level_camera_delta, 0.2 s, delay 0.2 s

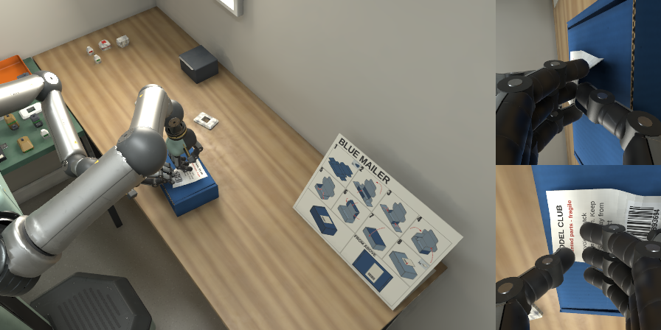R -185 1077 822, 12 99 7, -85 13 -50, 6, tips 0 -12 145, 23 11 147, 0 11 146, -23 11 147. L -245 1095 774, 92 35 16, -35 94 -7, 0, tips 0 6 144, 23 -1 144, 0 -7 147, -23 -2 144. Base. Camera 1200, 0 80 60, 100 0 0

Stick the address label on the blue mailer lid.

R499503500500500500501t500500500i500500500m500499500r500500500 L499503500500500500500t500494497i500501500m500511495r500500499 B500500500
